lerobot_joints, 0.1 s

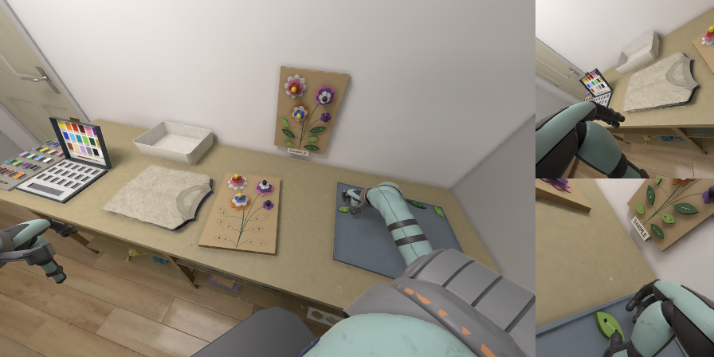R joints -15 35 33 107 63 -79 23, 318 -560 33, 0 0 -100, 94 -35 0, 22, tips 14 16 90, 14 63 91, 6 36 62. L joints 42 47 -16 136 105 -149 115, 419 205 253, 0 0 -100, -100 0 0, 81, tips 13 10 103, 18 -89 104, 3 -90 105. Torso joints 276. Base. Head -30 40. Camera 113 -43 607, 60 -38 -70, -50 -87 5
{"right_j1.pos": -14.7, "right_j2.pos": 34.5, "right_j3.pos": 33.0, "right_j4.pos": 106.6, "right_j5.pos": 63.2, "right_j6.pos": -79.0, "right_j7.pos": 22.8, "right_grip.pos": 27, "right_thumb_x.pos": 13.7, "right_thumb_y.pos": 15.6, "right_thumb_z.pos": 90.5, "right_index_x.pos": 13.6, "right_index_y.pos": 63.3, "right_index_z.pos": 91.4, "right_middle_x.pos": 5.6, "right_middle_y.pos": 36.1, "right_middle_z.pos": 62.0, "left_j1.pos": 42.3, "left_j2.pos": 47.0, "left_j3.pos": -15.9, "left_j4.pos": 136.2, "left_j5.pos": 105.3, "left_j6.pos": -148.8, "left_j7.pos": 115.3, "left_grip.pos": 100, "left_thumb_x.pos": 12.8, "left_thumb_y.pos": 10.3, "left_thumb_z.pos": 103.3, "left_index_x.pos": 17.8, "left_index_y.pos": -89.1, "left_index_z.pos": 104.3, "left_middle_x.pos": 3.4, "left_middle_y.pos": -89.5, "left_middle_z.pos": 105.2, "t1.pos": 275.9, "forward.pos": 0.0, "left.pos": 0.0, "turn_left.pos": 0.0, "pan.pos": -29.9, "tilt.pos": 40.1}

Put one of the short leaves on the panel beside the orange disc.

{"right_j1.pos": -14.1, "right_j2.pos": 32.5, "right_j3.pos": 32.4, "right_j4.pos": 104.4, "right_j5.pos": 61.0, "right_j6.pos": -76.4, "right_j7.pos": 19.8, "right_grip.pos": 26, "right_thumb_x.pos": 13.0, "right_thumb_y.pos": 15.5, "right_thumb_z.pos": 90.4, "right_index_x.pos": 13.2, "right_index_y.pos": 62.7, "right_index_z.pos": 91.3, "right_middle_x.pos": 5.6, "right_middle_y.pos": 36.1, "right_middle_z.pos": 62.1, "left_j1.pos": 42.5, "left_j2.pos": 47.2, "left_j3.pos": -16.0, "left_j4.pos": 136.2, "left_j5.pos": 105.5, "left_j6.pos": -148.8, "left_j7.pos": 115.5, "left_grip.pos": 100, "left_thumb_x.pos": 12.8, "left_thumb_y.pos": 10.3, "left_thumb_z.pos": 103.3, "left_index_x.pos": 17.8, "left_index_y.pos": -89.1, "left_index_z.pos": 104.3, "left_middle_x.pos": 3.4, "left_middle_y.pos": -89.5, "left_middle_z.pos": 105.2, "t1.pos": 275.2, "forward.pos": 0.1, "left.pos": -0.1, "turn_left.pos": 0.0, "pan.pos": -29.9, "tilt.pos": 40.1}
